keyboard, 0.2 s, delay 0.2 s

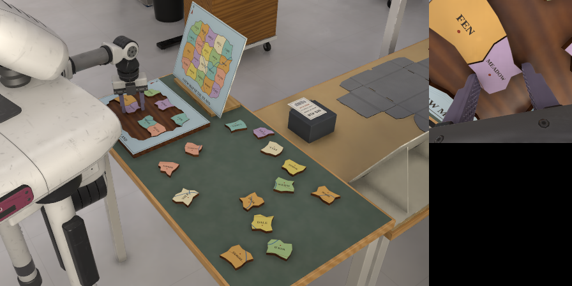R -282 947 1387, 0 100 0, 97 0 22, 53. Base. Camera 973, 0 62 78, 100 1 0

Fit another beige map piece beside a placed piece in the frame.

> z15
